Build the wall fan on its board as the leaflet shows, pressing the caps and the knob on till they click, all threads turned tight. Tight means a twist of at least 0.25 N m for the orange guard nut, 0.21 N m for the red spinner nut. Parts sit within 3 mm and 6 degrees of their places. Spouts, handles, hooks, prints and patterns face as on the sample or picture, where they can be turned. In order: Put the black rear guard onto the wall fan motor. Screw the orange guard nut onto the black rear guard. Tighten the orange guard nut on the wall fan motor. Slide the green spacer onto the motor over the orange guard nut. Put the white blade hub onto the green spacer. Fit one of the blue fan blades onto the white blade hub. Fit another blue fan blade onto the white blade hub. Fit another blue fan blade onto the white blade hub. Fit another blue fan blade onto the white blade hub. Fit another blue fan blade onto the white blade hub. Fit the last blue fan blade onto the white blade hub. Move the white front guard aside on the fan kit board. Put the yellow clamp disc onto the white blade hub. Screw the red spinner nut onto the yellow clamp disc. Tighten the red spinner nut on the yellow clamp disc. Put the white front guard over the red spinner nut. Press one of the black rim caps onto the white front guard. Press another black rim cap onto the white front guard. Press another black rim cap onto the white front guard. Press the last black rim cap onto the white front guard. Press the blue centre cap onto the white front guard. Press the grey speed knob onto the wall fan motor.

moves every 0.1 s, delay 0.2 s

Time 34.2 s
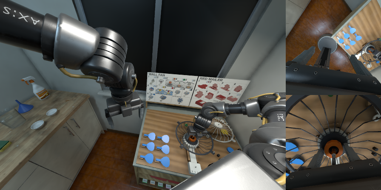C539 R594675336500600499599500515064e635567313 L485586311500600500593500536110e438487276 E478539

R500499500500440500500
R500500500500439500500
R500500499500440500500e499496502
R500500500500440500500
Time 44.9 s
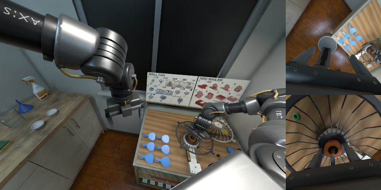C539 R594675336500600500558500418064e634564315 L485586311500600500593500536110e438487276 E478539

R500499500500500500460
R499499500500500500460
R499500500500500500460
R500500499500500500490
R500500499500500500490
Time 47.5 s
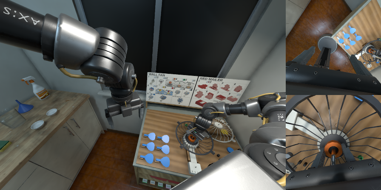C539 R594676336500600500463500593049e635567313 L485586311500600500593500536110e438487276 E478539

R501500499500561500500
R501500499500561500500
R501500499500561500500
R500500499500561500500
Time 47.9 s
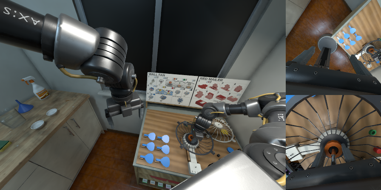C539 R594676336500600500542500591049e636567313 L485586311500600500593500536110e438487276 E478539

R500500498500561500500
R500500498500561500500
R500500498500561500500e500500500
R500500498500556500500
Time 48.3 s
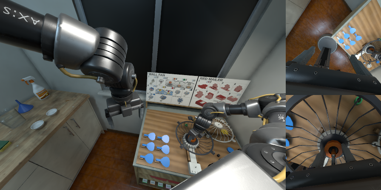C539 R594676336500600500595500531049e636568312 L485586311500600500593500536110e438487276 E478539

R500500498500548500500
R499500498500533500500
R499500498500517500500
hold
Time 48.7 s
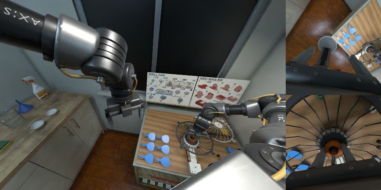C539 R594676336500600500593500462049e636568312 L485586311500600500593500536110e438487276 E478539

hold
hold
R499500498500499500515
hold
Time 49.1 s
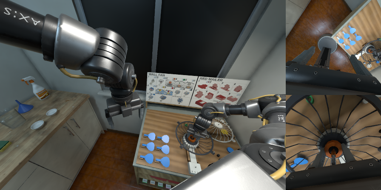C539 R594676336500600500589500454049e635568312 L485586311500600500593500536110e438487276 E478539

hold
hold
R500500500500493500500
R500500500500481500500
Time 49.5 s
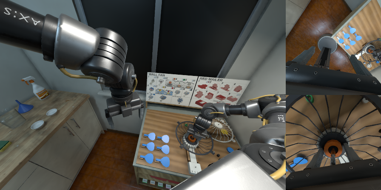C539 R594676336500600500589500454064e636568312 L485586311500600500593500536110e438487276 E478539

R500500500500466500500
R500500500500453500500
R500500500500446500500e499497502
R500499499500443500500
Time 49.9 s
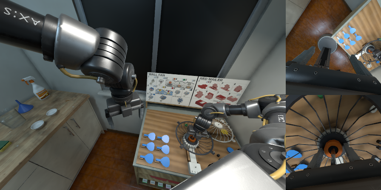C539 R594676336500600500600500492064e636568312 L485586311500600500593500536110e438487276 E478539

R499499500500443500500
R499500500500442500500
R499500500500442500500
R500500500500442500500
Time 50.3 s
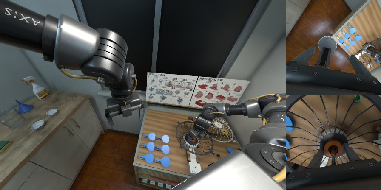C539 R594676336500600500577500563064e635568313 L485586311500600500593500536110e438487276 E478539

R500499500500442500500e498497503
R500500500500442500500
R499499500500443500500
R500500499500443500500
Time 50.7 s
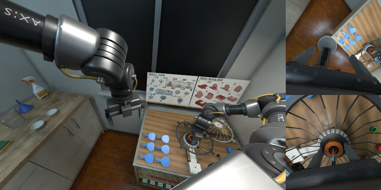C539 R594676336500600500511500599064e635567313 L485586311500600500593500536110e438487276 E478539

R500500500500443500500
R501500500500442500500
R500500500500442500500
R500500500500442500500e498497503
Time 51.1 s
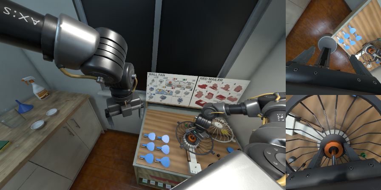C539 R594676336500600500439500579064e635567313 L485586311500600500593500536110e438487276 E478539

R500500500501443500500
R500499500501443500500
R500499499500442500500
R500500499500442500500
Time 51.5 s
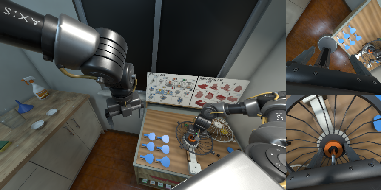C539 R594676336500600500401500514064e635566314 L485586311500600500593500536110e438487276 E478539

R499500500500447500500
R500500500500456500500
R499499500500469500500
R500499500500484500500
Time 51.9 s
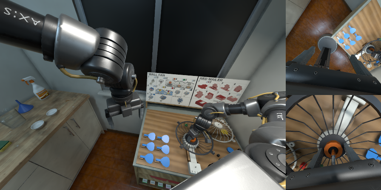C539 R594676336500600500416500446064e635566314 L485586311500600500593500536110e438487276 E478539

hold
R500500500
hold
R500500500500500500460
R500500500500500500460
R500500500500500500460
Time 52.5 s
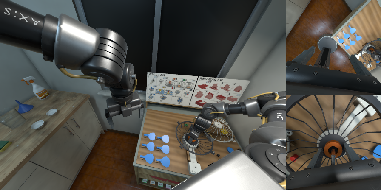C539 R594676336500600500424500435064e635566314 L485586311500600500593500536110e438487276 E478539

R499500500500500500460
R499500500500502500490
R499500500500513500490e499498502
R499500500500527500490
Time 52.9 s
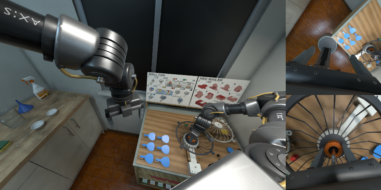C539 R594676336500600500424500435053e635566314 L485586311500600500593500536110e438487276 E478539

R499500500500542500500
R499500500500551500500
R499500500500556500500
R500500500500557500500
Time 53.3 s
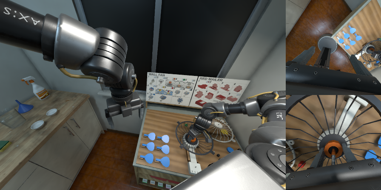C539 R594676336500600500405500470053e635566314 L485586311500600500593500536110e438487276 E478539

R500500500500558500500e499499501
R500500500500558500500
R500500500500559500500
R500500500500558500500
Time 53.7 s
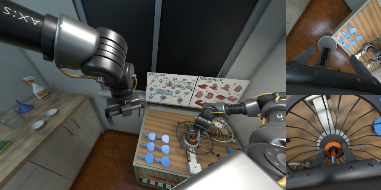C539 R594676336500600500410500544053e635566314 L485586311500600500593500536110e438487276 E478539

R500500500500558500500
R500500500500558500500
R500500499500558500500
R500500499500558500500
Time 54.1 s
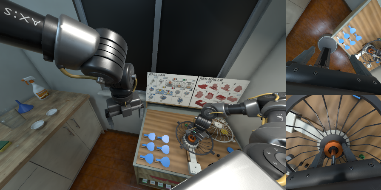C539 R594676336500600500467500594053e635567313 L485586311500600500593500536110e438487276 E478539

R500500499500558500500e500500500
R500500499500559500500
R500500499500559500500
R500500499500556500500
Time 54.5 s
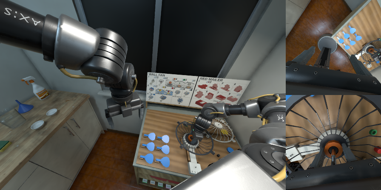C539 R594676336500600500543500591053e635568313 L485586311500600500593500536110e438487276 E478539

R500500498500549500500
R500500498500540500500
R500500498500533500500e499497502
R500500498500528500500
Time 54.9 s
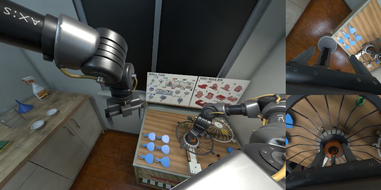C539 R594676336500600500591500541053e635568312 L485586311500600500593500536110e438487276 E478539

R500500498500526500500
R500500498500523500500
R500500498500516500500
hold
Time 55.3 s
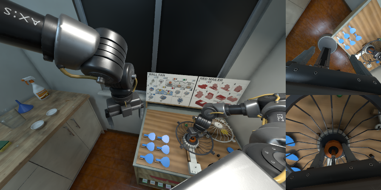C539 R594677336500600500600500504053e635568313 L485586311500600500593500536110e438487276 E478539

hold
hold
R500500499499508500500
R500500499499514500500
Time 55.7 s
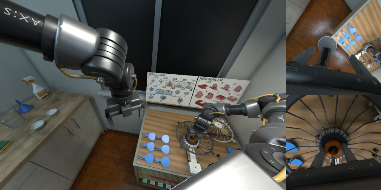C539 R594677336500600500600500496052e635568313 L485586311500600500593500536110e438487276 E478539

R500500500500513500500
hold
hold
R500500500
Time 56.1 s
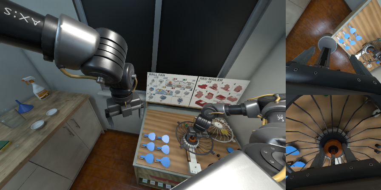C539 R594677336500600500599500484052e635568313 L485586311500600500593500536110e438487276 E478539

hold
R500500500500501500510
hold
hold
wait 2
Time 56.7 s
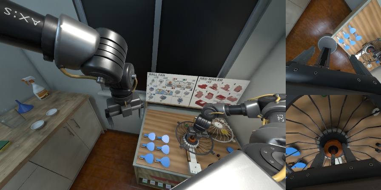C539 R594677336500600500598500483061e635568313 L485586311500600500593500536110e438487276 E478539

hold
R499494500
R500485500
R501472505
R504460512
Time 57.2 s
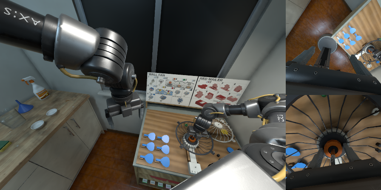C539 R594675336500600500598500482062e636567312 L485586311500600500593500536110e438487276 E478539

R508460526
R512471542
R515487554
R516498560500501500500
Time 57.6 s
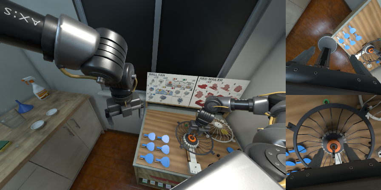C539 R596662343500600500598500482062e637562311 L485586311500600500593500536110e438487276 E478539

R515506560
R512512558500501499500
R507524546e468511530
R501541527
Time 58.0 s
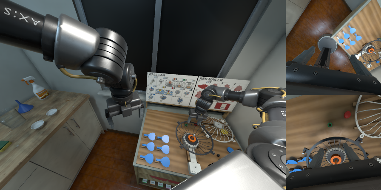C539 R602661365499600500598501481062e629565321 L485586311500600500593500536110e438487276 E478539

R499549511
R499546502
R500531500501501500500
R500515499
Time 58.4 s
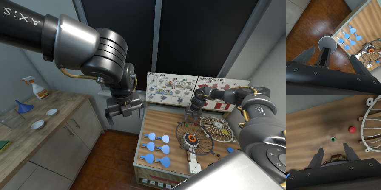C539 R603676375500600499598500481062e619573328 L485586311500600500593500536110e438487276 E478539

hold
hold
hold
R500500500
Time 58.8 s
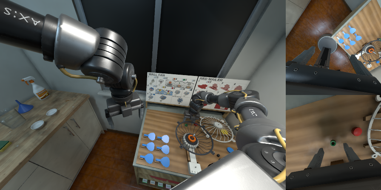C539 R603682375500600500598500480062e618575329 L485586311500600500593500536110e438487276 E478539

hold
R500504500500500500474
R500511500
R499519500
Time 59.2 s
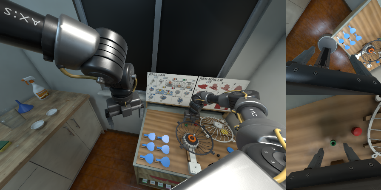C539 R603682375500600500598500480062e618575329 L485586311500600500593500536110e438487276 E478539

R499523500
R499523500
R500518500
R500511500
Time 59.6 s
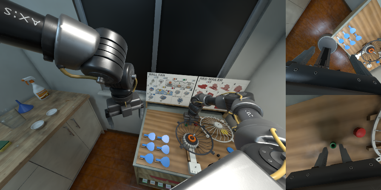C539 R603689375500600500598500480036e614581330 L485586311500600500593500536110e438487276 E478539

hold
hold
hold
hold
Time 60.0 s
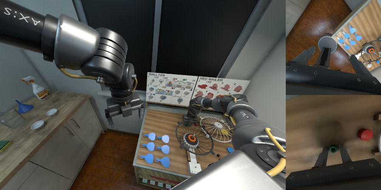C539 R603693375500600500598500480036e613583330 L485586311500600500593500536110e438487276 E478539

R500500500500499500464
hold
hold
hold
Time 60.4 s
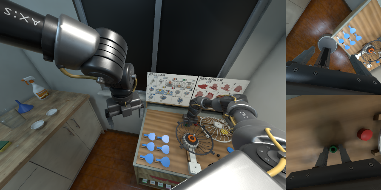C539 R603693375500600500598500481021e613583330 L485586311500600500593500536110e438487276 E478539

R499498500
R499491500
R500481500
R500467500500499500500
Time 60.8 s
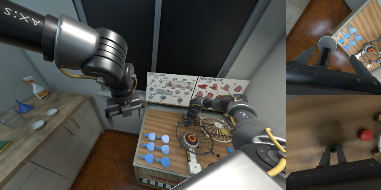C539 R603692375500600500598500481020e614582330 L485586311500600500593500536110e438487276 E478539

R500456499500497500500e517470496
R501448499500495500500
R501445497499494500500
R501446493499494500500
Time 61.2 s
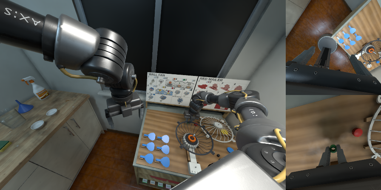C539 R603677375500600501599500484020e620572328 L485586311500600500593500536110e438487276 E478539

R501452486499494500500
R498467470500493500500
R492482455500493500500
R487491446500493500500
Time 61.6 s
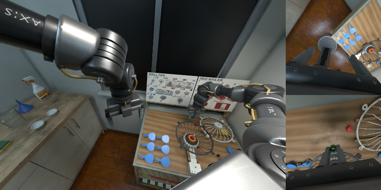C539 R603658370500600500600500493020e629563321 L485586311500600500593500536110e438487276 E478539

R485494445499494500500
R485495446499494500500
R485496449499495500500
R487497458499496501500
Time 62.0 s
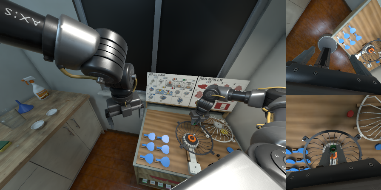C539 R598655350501600501600499502020e637561312 L485586311500600500593500536110e438487276 E478539

R490498468499497501500
R495499482
R498500493
hold
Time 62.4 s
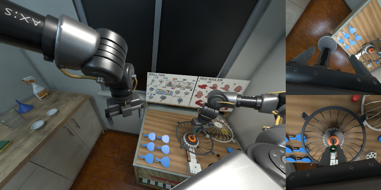C539 R594654336500600500600500506020e640561307 L485586311500600500593500536110e438487276 E478539

hold
hold
R500506500
R501512499
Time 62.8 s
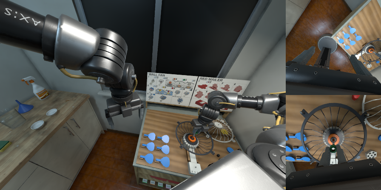C539 R594655336500600500600500506020e640560307 L485586311500600500593500536110e438487276 E478539

R501517499
R500518500
R499518501501500500500
R499517500
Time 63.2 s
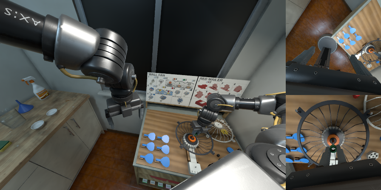C539 R594660336500600500600500506020e639562308 L485586311500600500593500536110e438487276 E478539

R500517499
R500517500
R500517500e495502507
R500516500e495504506
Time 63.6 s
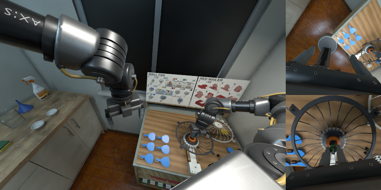C539 R594667336500600500600500506020e638565310 L485586311500600500593500536110e438487276 E478539

R500513500e496505504
R500512499e497505503
hold
hold
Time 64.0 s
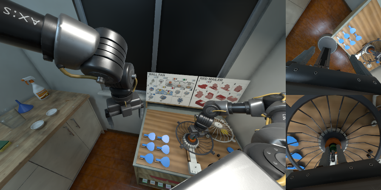C539 R594673336500600500600500506020e636566311 L485586311500600500593500536110e438487276 E478539

hold
hold
R500501500500500500540
R500501500500500500540
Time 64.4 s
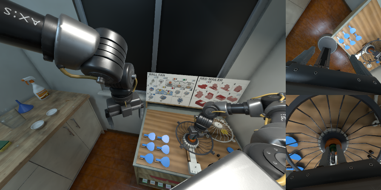C539 R594673336500600500600500506019e636566312 L485586311500600500593500536110e438487276 E478539

R500501500500500500540
R500500500500500500540
R500500500500500500532
hold
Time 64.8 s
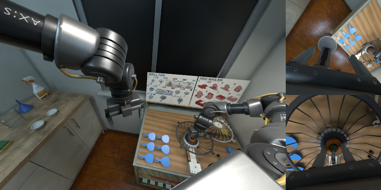C539 R594673336500600500600500506061e636566312 L485586311500600500593500536110e438487276 E478539

hold
hold
R500498500
R500490500
R503481498
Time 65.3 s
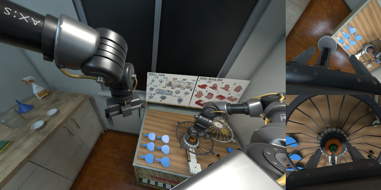C539 R594673336500600500600500506078e636566312 L485586311500600500593500536110e438487276 E478539

R514474489
R528473479500499500500
R540476469
R546483465
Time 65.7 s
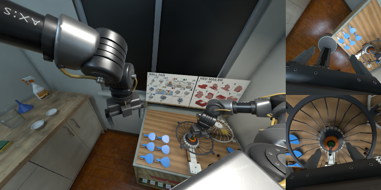C539 R599665332500600500600500506078e642562304 L485586311500600500593500536110e438487276 E478539

R549489463499499500500
R550492464
R550494463500499500500e516483442
R549496463500499500500e512486442
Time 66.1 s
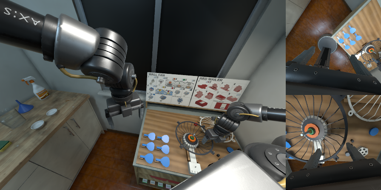C539 R617659319500600500600500508078e651554283 L485586311500600500593500536110e437487276 E478539

R549500463500499500500
R549505463
R546515465500499499500
R542526469e501500480
